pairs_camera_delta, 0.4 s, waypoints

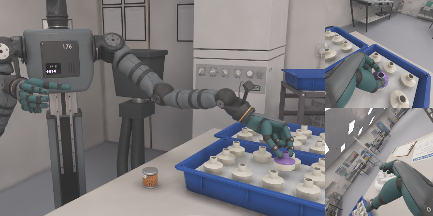R -275 -45 875, 98 8 -17, -18 21 -96, 96, tips 15 -12 123, 21 106 124, 4 106 125, -13 107 122, -28 104 102. L 331 121 918, 22 85 -49, -95 8 -29, 7, tips 15 -31 124, 16 -62 125, 7 -45 63, -10 -43 56, -22 -41 50. Camera 1200, -1 -97 -23

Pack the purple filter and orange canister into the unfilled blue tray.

R: position x=+0 y=+0 z=+0 rotation rx=-0.1 ry=+0.0 rz=-0.1 | L: position x=+0 y=+26 z=+7 rotation rx=-0.3 ry=+0.0 rz=+0.0 grip=-7 thumb thumb_x=+2 thumb_y=-17 thumb_z=-6 index index_x=+2 index_y=+17 index_z=-6 middle middle_x=+0 middle_y=+0 middle_z=+0 ring ring_x=+0 ring_y=+1 ring_z=+0 little little_x=+0 little_y=+0 little_z=+0
